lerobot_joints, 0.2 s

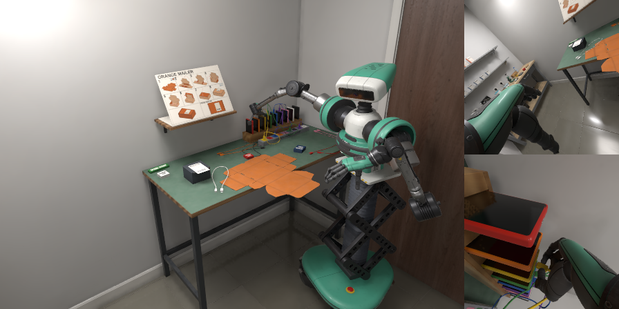R joints -36 120 -26 60 76 -64 50, 199 -856 1023, -83 -29 -47, 30 -95 6, 1, tips 16 36 106, 18 59 107, 6 45 63, -10 43 56, -22 41 51. L joints 7 47 45 132 85 -96 -7, 369 345 1128, 24 -14 -96, -84 46 -27, 96, tips 15 12 123, 21 -106 124, 4 -106 125, -13 -107 122, -28 -104 102. Torso joints 274. Base. Camera 1069 1267 1763, -26 -87 -42, -95 30 -4
{"right_j1.pos": -35.7, "right_j2.pos": 120.4, "right_j3.pos": -26.2, "right_j4.pos": 59.7, "right_j5.pos": 76.3, "right_j6.pos": -64.2, "right_j7.pos": 49.7, "right_grip.pos": 1, "right_thumb_x.pos": 16.2, "right_thumb_y.pos": 35.7, "right_thumb_z.pos": 106.3, "right_index_x.pos": 18.3, "right_index_y.pos": 58.7, "right_index_z.pos": 107.2, "right_middle_x.pos": 6.4, "right_middle_y.pos": 44.6, "right_middle_z.pos": 63.0, "right_ring_x.pos": -10.3, "right_ring_y.pos": 43.2, "right_ring_z.pos": 56.2, "right_little_x.pos": -21.9, "right_little_y.pos": 41.4, "right_little_z.pos": 51.2, "left_j1.pos": 7.0, "left_j2.pos": 47.5, "left_j3.pos": 44.5, "left_j4.pos": 132.2, "left_j5.pos": 84.8, "left_j6.pos": -96.3, "left_j7.pos": -6.5, "left_grip.pos": 100, "left_thumb_x.pos": 15.1, "left_thumb_y.pos": 12.0, "left_thumb_z.pos": 123.1, "left_index_x.pos": 21.1, "left_index_y.pos": -105.7, "left_index_z.pos": 124.2, "left_middle_x.pos": 4.0, "left_middle_y.pos": -106.2, "left_middle_z.pos": 125.3, "left_ring_x.pos": -12.5, "left_ring_y.pos": -106.9, "left_ring_z.pos": 121.5, "left_little_x.pos": -28.1, "left_little_y.pos": -104.4, "left_little_z.pos": 102.2, "t1.pos": 274.3, "forward.pos": 0.0, "left.pos": 0.0, "turn_left.pos": 0.0}

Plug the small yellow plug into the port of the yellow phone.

{"right_j1.pos": -38.8, "right_j2.pos": 119.1, "right_j3.pos": -22.9, "right_j4.pos": 56.2, "right_j5.pos": 77.8, "right_j6.pos": -64.1, "right_j7.pos": 46.2, "right_grip.pos": 0, "right_thumb_x.pos": 22.0, "right_thumb_y.pos": 61.0, "right_thumb_z.pos": 88.8, "right_index_x.pos": 23.8, "right_index_y.pos": 35.3, "right_index_z.pos": 89.8, "right_middle_x.pos": 6.4, "right_middle_y.pos": 44.4, "right_middle_z.pos": 63.3, "right_ring_x.pos": -10.4, "right_ring_y.pos": 43.0, "right_ring_z.pos": 55.4, "right_little_x.pos": -21.5, "right_little_y.pos": 41.4, "right_little_z.pos": 51.1, "left_j1.pos": 7.3, "left_j2.pos": 47.9, "left_j3.pos": 44.0, "left_j4.pos": 132.5, "left_j5.pos": 84.7, "left_j6.pos": -96.1, "left_j7.pos": -5.9, "left_grip.pos": 100, "left_thumb_x.pos": 15.0, "left_thumb_y.pos": 12.0, "left_thumb_z.pos": 123.1, "left_index_x.pos": 21.1, "left_index_y.pos": -105.7, "left_index_z.pos": 124.2, "left_middle_x.pos": 4.0, "left_middle_y.pos": -106.2, "left_middle_z.pos": 125.3, "left_ring_x.pos": -12.6, "left_ring_y.pos": -106.9, "left_ring_z.pos": 121.5, "left_little_x.pos": -28.2, "left_little_y.pos": -104.4, "left_little_z.pos": 102.2, "t1.pos": 273.9, "forward.pos": 0.0, "left.pos": -0.1, "turn_left.pos": 0.0}
